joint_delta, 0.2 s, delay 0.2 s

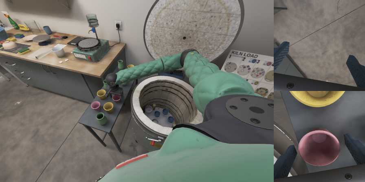R joints 67 45 -94 112 -114 77 -64, 650 -151 561, 0 0 -100, 72 69 0, 91. L joints 150 87 -129 103 97 -109 16, 592 693 1052, 0 0 -100, 0 100 0, 110. Torso joints 802. Base. Head -30 50. Camera 128 -34 1266, 55 -32 -77, -50 -87 1

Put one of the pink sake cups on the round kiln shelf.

R501500500499502501499488 B500500500
